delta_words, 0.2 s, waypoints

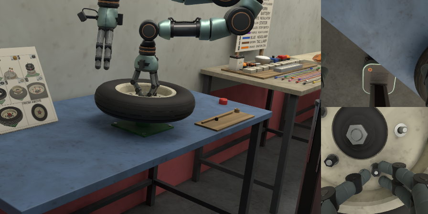R -26 382 1518, 1 100 0, 92 -1 -39, 10, tips 0 -14 145, 12 13 147, -12 13 146. L -139 213 1212, 0 100 0, -1 0 100, 126, tips 0 75 145, 12 -74 147, -12 -74 147. Base. Camera 528, 2 27 96, 100 -9 0

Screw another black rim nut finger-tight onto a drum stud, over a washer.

R down 7 ccw 12 close 1t500501500i500499500m500499500 L right 0 B500500500
